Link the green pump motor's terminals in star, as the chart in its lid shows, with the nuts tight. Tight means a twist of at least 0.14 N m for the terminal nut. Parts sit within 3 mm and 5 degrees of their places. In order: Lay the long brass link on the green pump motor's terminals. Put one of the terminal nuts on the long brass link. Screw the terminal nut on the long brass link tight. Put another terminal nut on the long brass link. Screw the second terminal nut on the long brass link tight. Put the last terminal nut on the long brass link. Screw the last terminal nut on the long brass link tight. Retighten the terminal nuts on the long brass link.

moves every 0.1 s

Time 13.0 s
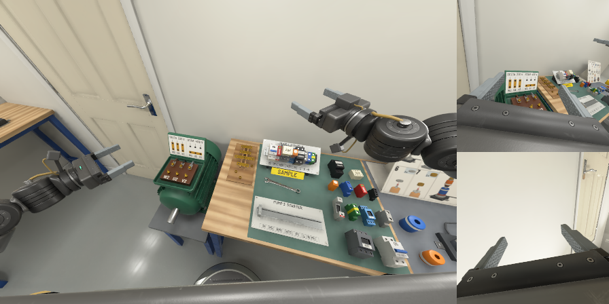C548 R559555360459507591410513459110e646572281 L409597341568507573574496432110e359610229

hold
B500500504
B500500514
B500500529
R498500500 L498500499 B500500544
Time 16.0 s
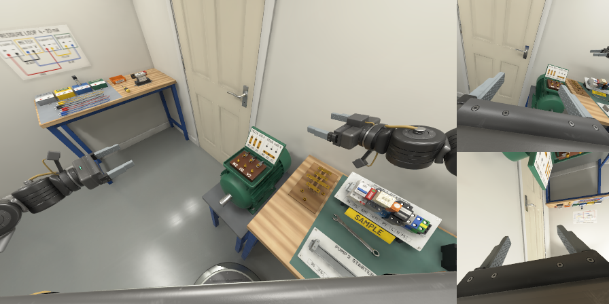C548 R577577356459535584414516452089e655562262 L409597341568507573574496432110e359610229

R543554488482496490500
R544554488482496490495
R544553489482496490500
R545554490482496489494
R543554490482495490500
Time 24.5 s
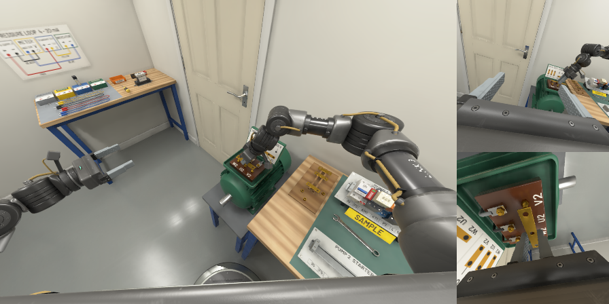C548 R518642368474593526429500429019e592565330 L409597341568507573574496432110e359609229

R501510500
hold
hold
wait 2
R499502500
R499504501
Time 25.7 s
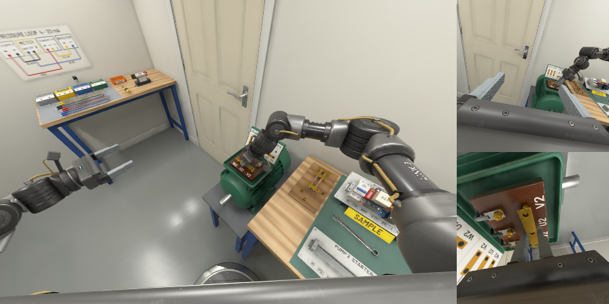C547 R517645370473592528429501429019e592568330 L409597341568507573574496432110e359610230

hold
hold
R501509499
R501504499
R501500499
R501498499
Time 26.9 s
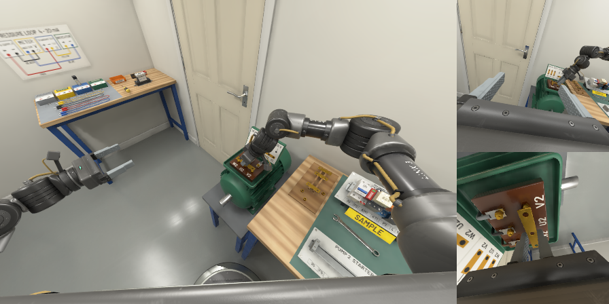C548 R518644368474593526429500429019e592567329 L409597341568507573574496432110e359609229

hold
R500501499499500499500
R500502499
R500503500499500499500
R501504500
hold
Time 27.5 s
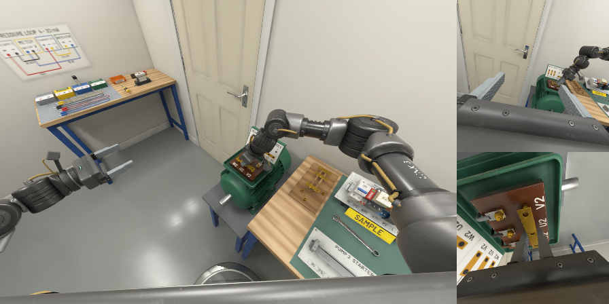C548 R518645368475593525429500429019e591567330 L409597341568507573574496432110e359609229

hold
hold
R499503500
R500506500
R500508500
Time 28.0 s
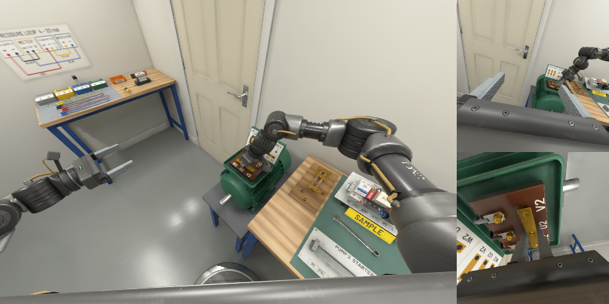C548 R518647368475594525429500429019e591568330 L409597341568507573574496432110e359609229

R500507500
hold
hold
hold
R500500500500500500512
hold
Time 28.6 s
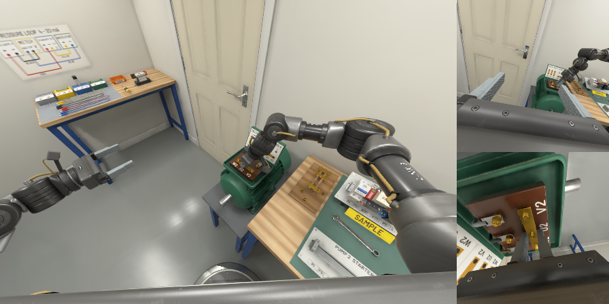C548 R518648368475593525429500429019e590569329 L409597341568507573574496432110e359609229

hold
hold
hold
R501495500
R503489499499500499500
R508484497
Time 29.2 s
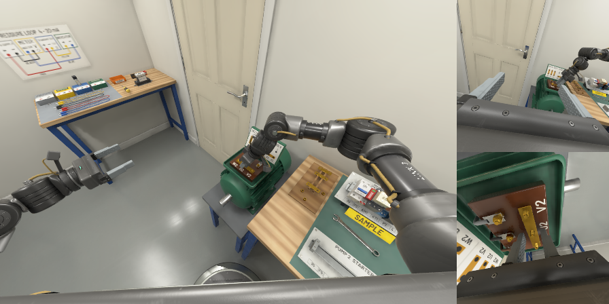C548 R518647368475594525429500429031e591568329 L409597341568507573574496432110e359609229

R514481494499500499500
R525481491498499498500
R535481488497499497497
R546486484496499496500
R554491481496499495495e539484484
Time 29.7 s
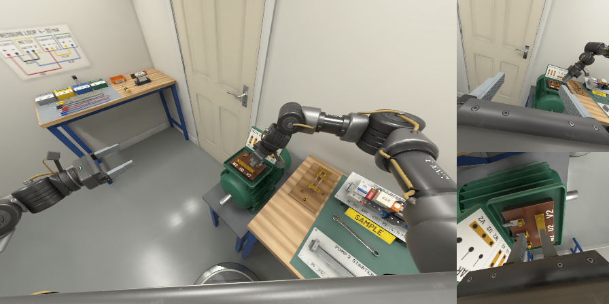C548 R531638363479595521430500429028e601561327 L409597341568507573574496432110e359609229

R559497478495498495500
R561499477495498495500
R562501477495498495500e539484476
R562501478495498494497e536483475
R561500478495498494500e535486473
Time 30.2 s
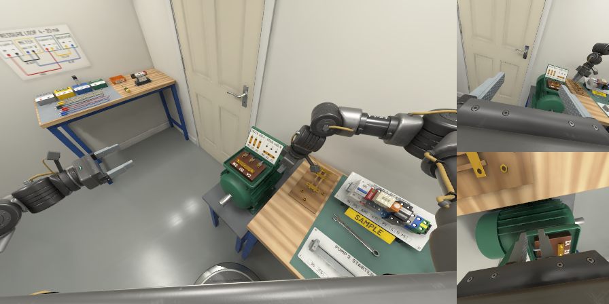C548 R561638353487598514432501426023e621555315 L409598341568507573574496432110e359610229

R561500478495499495500e534493471
R561501478495499495500e532488470
R560500479495498495497e528486470
R558504478495498495500
R555507480495498495500
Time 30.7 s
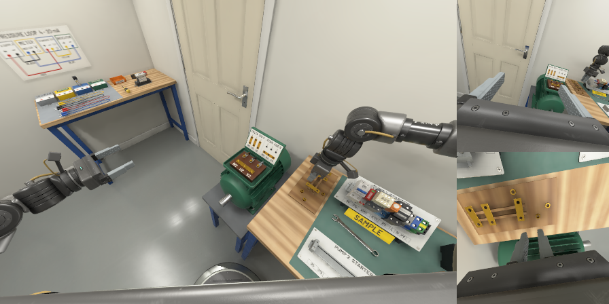C548 R590638342494600505435500424020e636550301 L409598341568507573574496432110e359610229

R547512483496499496500
R538517486497499497500
R527520490498499497500
R518519494
R509515497
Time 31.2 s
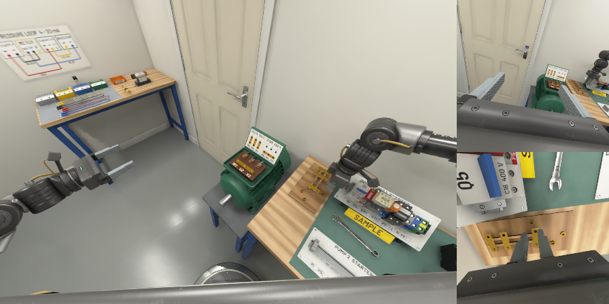C548 R607646336499600500436500423020e642553293 L409598341568507573574496432110e359610229

R503512499
R500507500
hold
hold
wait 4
R500510500499501500500
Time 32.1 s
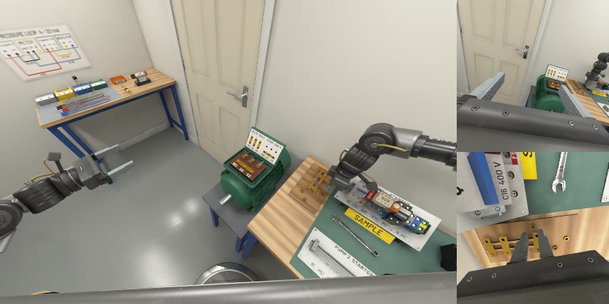C548 R608649336500600500436500423020e642555292 L409598341568507573574496432110e359610229

R500521500499503500500
R500527500
R500525500500502500500
R500519500
R500514499
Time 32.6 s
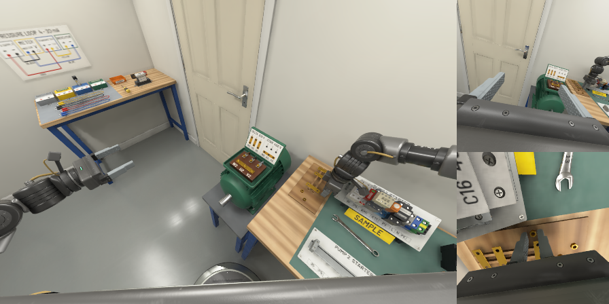C548 R608660336500600499433499425020e640560294 L409598341568507573574496432110e359610229

R500507500
hold
hold
hold
R500500500500500500480
hold
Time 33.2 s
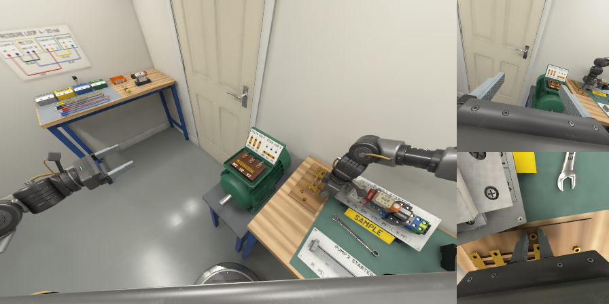C548 R608662336500600500433500425016e640561295 L409598341568507573574496432110e359610229

hold
hold
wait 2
R499495500
R499490500
R500482500500499500500
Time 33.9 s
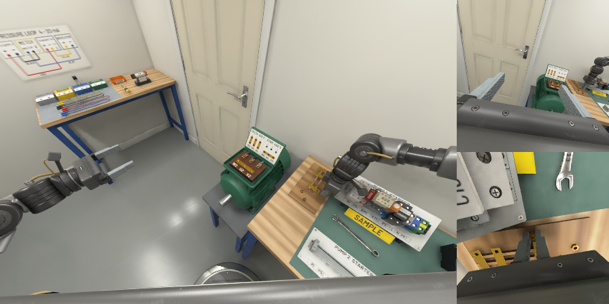C548 R608659336500600500433500425012e640560295 L409598341568507573574496432110e359610229

R499475500500497500500e503486498
R496468502500496500500e502481500
R490464504500494500500
R482465507500492500500
R473469511500490500500e487481518 Le501500500
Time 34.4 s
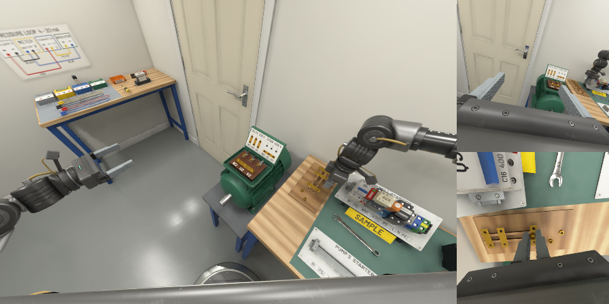C548 R603642338500600500441500419012e641551295 L409597341568507573574496432110e359609229

R463477515499488500500e477480529
R455483518500487500500e469482535
R449491521500487500500
R445496522500487500500e457489540
R443499523500486500500e454490539
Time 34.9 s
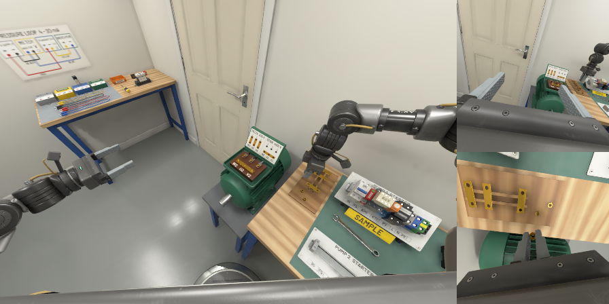C548 R580637347500600500460500408012e626545311 L409598341568507573574496432110e359610229

R443499523500486500500e452493536
R443500523500486500500e452497532
R442500523500487500500
R443500523501487500500
R443499523501486501500
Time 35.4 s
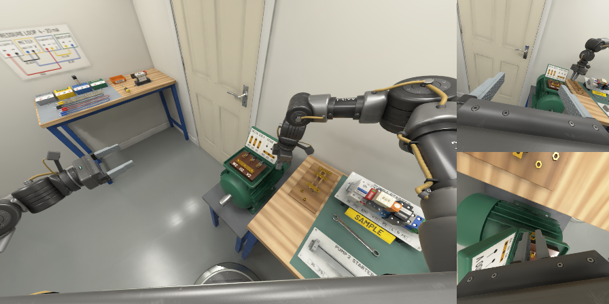C548 R552637358500600500482500402012e601543327 L409597341568507573574496432110e359610229

R443500523500486501500
R444500523500486500500
R444501523500487500500
R446502522501487500500
R451505520501488500500
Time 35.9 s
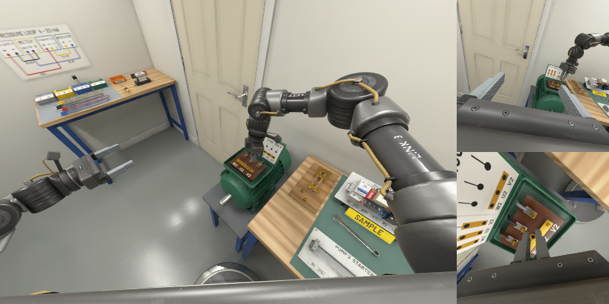C548 R525638369500600499505499400012e572544335 L409597341568507573574496433110e359610229

R457508517501488500500
R467510513500491500500
R476510510500493501500
R486509506501495501500
R493508503501497500500
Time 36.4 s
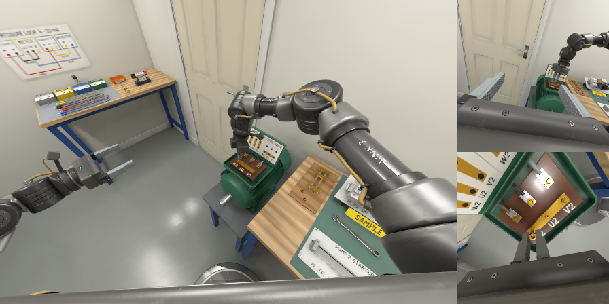C548 R512642375500600500518500402012e552549334 L409597341568507573574496432110e360610229

R498505501
R499502501
hold
R500500500
hold
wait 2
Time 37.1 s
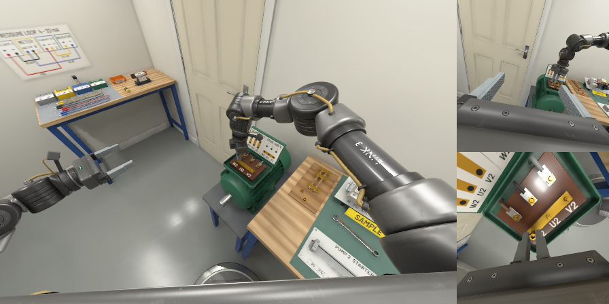C548 R511643375500600500519500402012e551550334 L409597341568507573574496432110e359610229

R501502500500494500500
R502503500500488500500
R501503500500485500500
R500502500500484501500
R500502500500484500500
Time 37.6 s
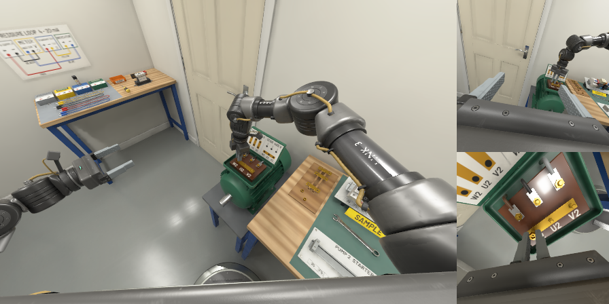C548 R511644375500600500536500407012e551549334 L409597341568507573574496432110e359610229

R501502500500484500500
R500502500500485500500
R500502499500485500500
R500502499500485500500
R500502500500485500500
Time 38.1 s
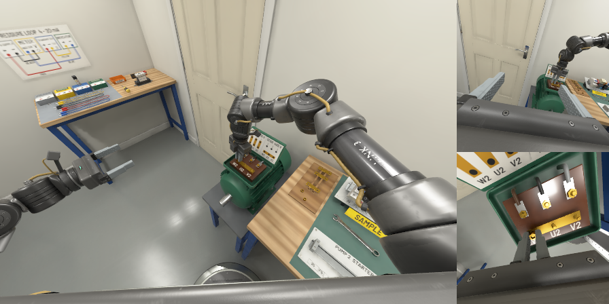C548 R511645375500600500559500419012e550548334 L409597341568507573574496432110e359610229

R500501500500490500500
hold
hold
hold
R501501500
R501502500
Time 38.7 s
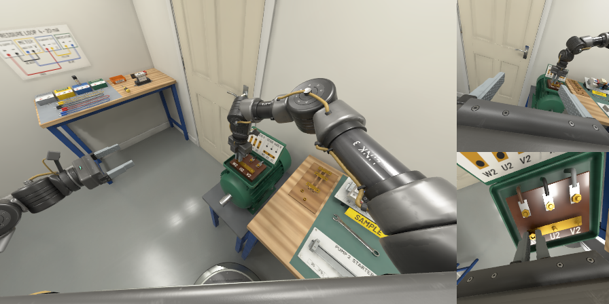C548 R511646375500600500566500425012e549548334 L409597341568507573574496432110e359610229

R500503500
R500503500500504500500
R500501500500523500500
R500501500500545500500
R500501500500559500500
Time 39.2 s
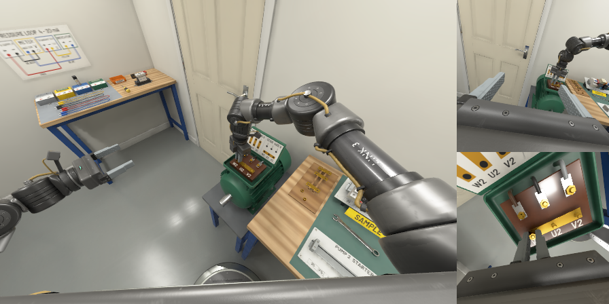C548 R511646375500600500543500410012e550550334 L409597341568507573574496432110e359610229

R500501500500563500500
R500501500500562500500
R500501500500562500500
R500501501500562500500e500507500
R500501501500563500500e499502500
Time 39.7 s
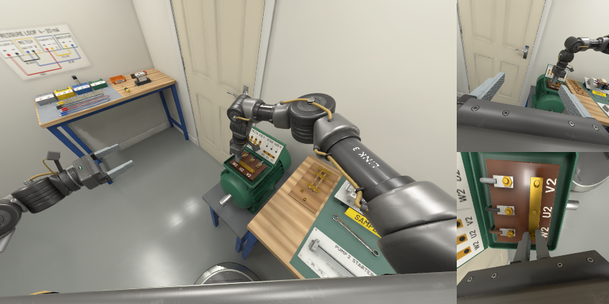C548 R511647375500600500443500418012e551556334 L409597341568507573574496432110e359610229

R500501501500562500500e499500500
R501501501500563500500e500500501
R501501501500562500500e500499501
R501501501500562500500e500499501
R501501501500563500500e500500501
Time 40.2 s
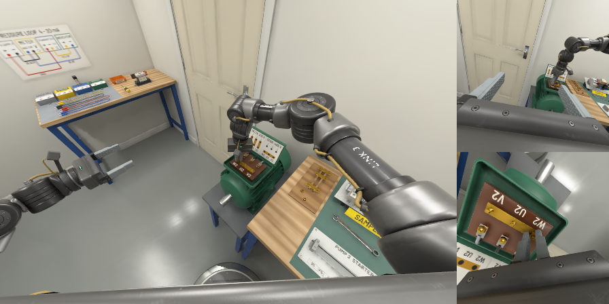C548 R511647375500600500400500509012e552556335 L409597341568507573574496432110e359610229

R501501501500562500500e500501501
R501501501500563500500e500500500
R501501501499562500500e499500499
R502501501499562500500e499500500
R502501501500562499500e499501499
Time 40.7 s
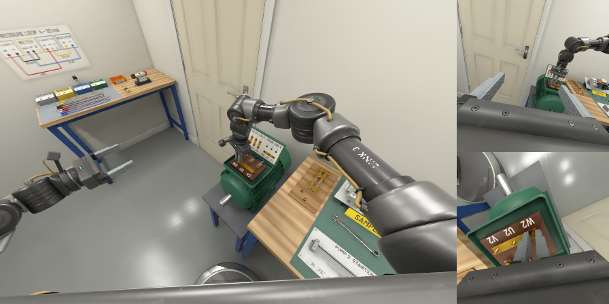C548 R511647375499600500458500591012e552556335 L409597341568507573574496432110e360610229

R502501501500562499500e500501499
R502501501500562499500e499500499
R502501500500562500500e501501501
R502501500500563500500e501501501
R502501500499563500500e499500501
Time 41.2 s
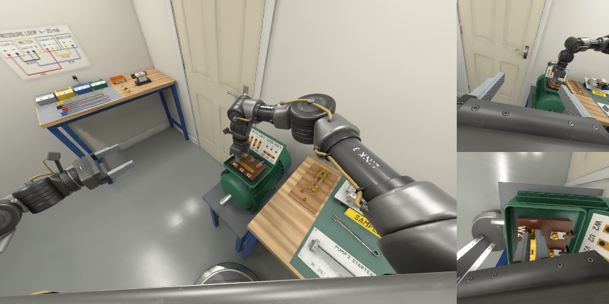C548 R511647375499600500557500582012e552557334 L409598341568507573574496432110e360610229

R502501500499562500500e499500501
R501500500499562499500
R501500500499559499500e499507499
R501500500500540500500 Le499499500
R501500500500517500500
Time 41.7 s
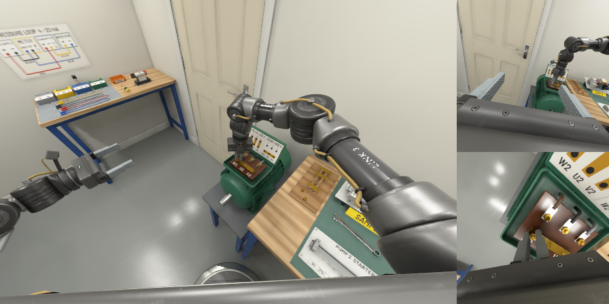C548 R511646375500600500600500501012e552557334 L409596341568507573574495432110e359609229

hold
hold
hold
R501500500500500500510
R501500500500500500509
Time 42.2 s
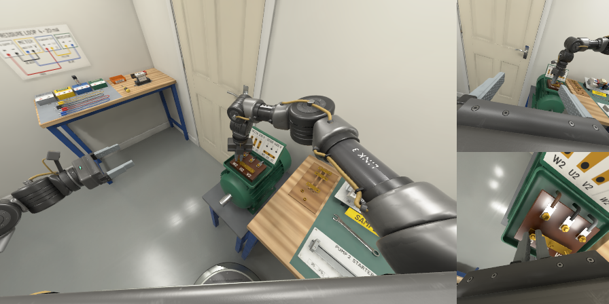C548 R512647375500600500600500498019e552557334 L409597341568507573574496432110e359609229

hold
R500500499
R500500499500487500500
R500500500500465500500
R500500500500447500500
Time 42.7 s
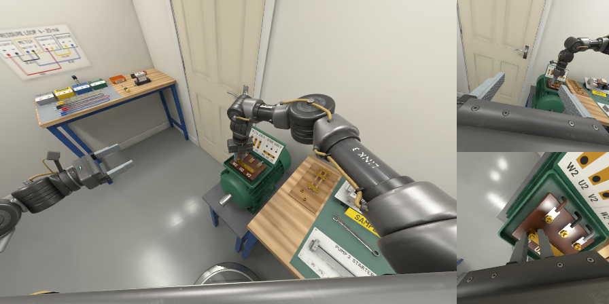C548 R512647375500600500596500527021e551556334 L409597341568507573574496432110e359609229

R500500500500439500500
R500500500500438500500
R500499500500437501500e497484501
R500499500500438501500
R501499500500438500500
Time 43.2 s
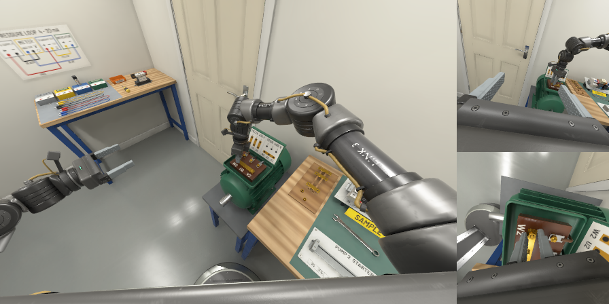C548 R512647375500600499525501597021e550550334 L409597341568507573574496432110e359610229

R500500499500438500500e497494501
R500500500500438500500
R500500500500438501500e502501501
R500500500501438501500e503499500
R500500500500438501500e501501500
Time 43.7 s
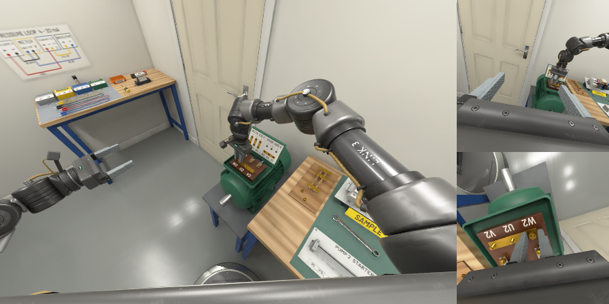C548 R511647375499600500429500570021e549548334 L409597341568507573574496432110e359609229

R501499500500438500500e499500500
R500499500501438500500e501500500
R500500500501438500500e501501500
R500500500500437500500e499500501
R500499500500438500500e499498500
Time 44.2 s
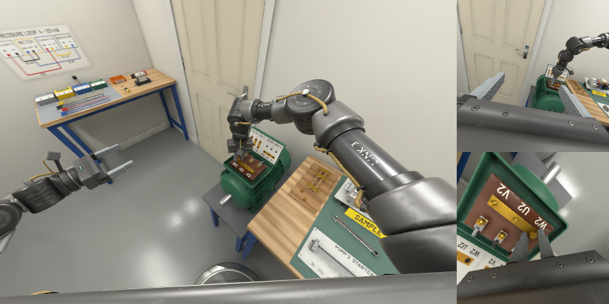C548 R511647375500600500404500474021e549548334 L409597341568507573574496432110e359610229

R500500500500438500500e500499501
R500500500500438500500e500500501
R501500500500437500500e501501501
R501499500500437501500e501498499
R501500500500438501500e502500500
